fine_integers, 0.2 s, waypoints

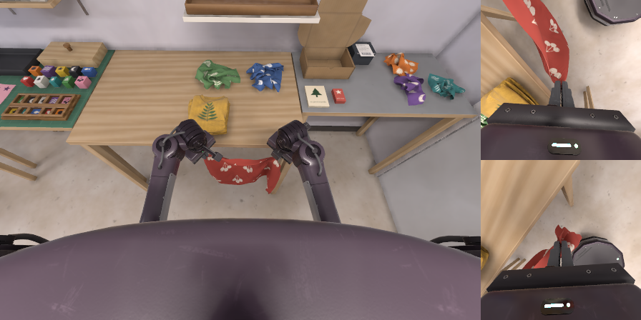R 476 -148 872, 21 0 -98, -69 -71 -15, 3. L 477 143 872, 21 0 -98, -75 65 -16, 2. Base. Head 0 62. Camera 119 0 1512, 47 0 -88, 0 -100 0
47588,-14783,87197,-28143,11625,-2965,272,47709,14259,87167,-12400,26769,-1315,216,0,0,0,24,10822

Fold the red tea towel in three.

47580,-14779,87212,-28134,11642,-2969,0,47695,14261,87170,-12389,26774,-1321,0,6,2,-1,30,10822
